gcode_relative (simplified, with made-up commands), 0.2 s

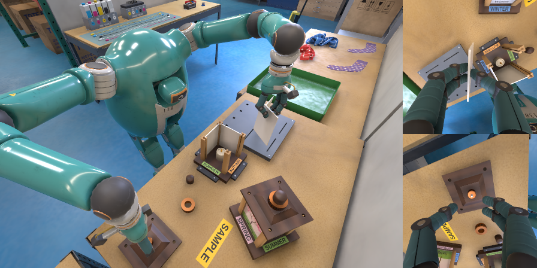R 447 -442 88, 1 1 -100, -96 27 -1, 45, tips 0 -32 145, 12 31 147, -12 30 146. L 536 56 233, 6 0 -100, -56 -83 -3, 0, tips 0 8 145, 12 -8 146, -12 -7 146. Base. Camera 658 -465 647, -42 54 -73, 78 62 1

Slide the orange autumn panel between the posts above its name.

T1 G91 G1 X0.0 Y0.0 Z0.0 A0.0 B0.0 C0.0 S45.3
T2 G91 G1 X-18.0 Y-31.4 Z14.6 A1.4 B-0.5 C-18.3 S0.0
